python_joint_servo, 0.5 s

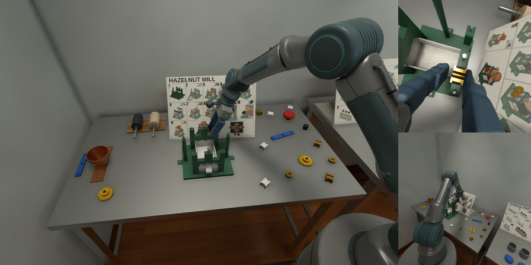R joints -25 46 84 31 45 93, 603 364 109, -2 40 -92, 100 0 -2, 34. Torso joints 192. Base. Camera -81 459 713, 74 -5 -67, -8 -100 -2
arm.servo_j([-0.431, 0.806, 1.465, 0.545, 0.785, 1.631])
arm.gripper.move(0.034)
torso.move(0.192)
base.move(0.000, 0.000, 0.000)

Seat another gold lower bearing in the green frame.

arm.servo_j([-0.416, 0.668, 1.498, 0.489, 0.870, 1.738])
